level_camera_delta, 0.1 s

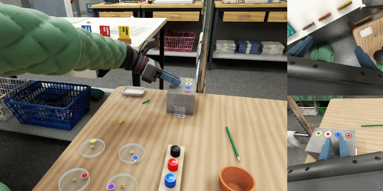R 104 304 648, 89 45 -5, 1 -13 -99, 19. L -192 53 973, 0 100 0, 59 0 -81, 110. Camera 407, -2 49 87, 100 3 0

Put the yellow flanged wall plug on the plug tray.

R456492479493486520500 L498499500500500500500
